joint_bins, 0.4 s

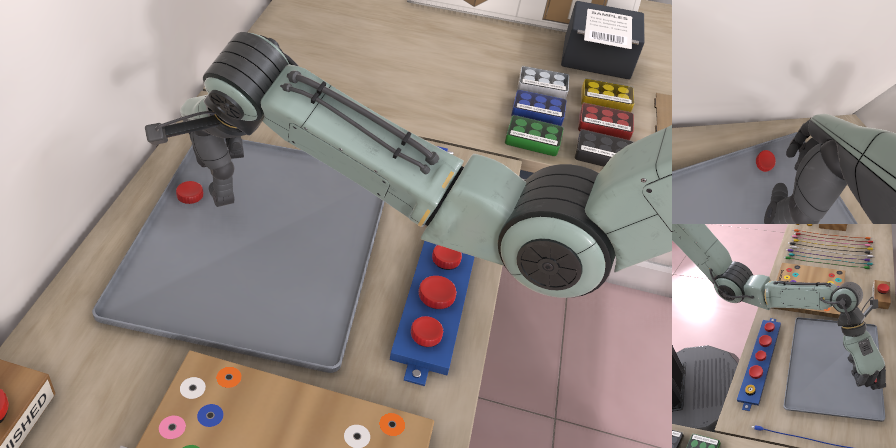R joints 30 32 74 -24 -78 41, 646 -401 34, 0 1 -100, 31 -95 -1, 28, tips 22 24 128, 22 90 131, 8 52 90, -13 48 80. Torso joints 618. Camera 563 356 681, -8 -72 -69, -100 6 5

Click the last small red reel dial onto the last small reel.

122 146 86 113 136 167 62 128 128 128 128 128 128 128 128 128 128 128 128 128
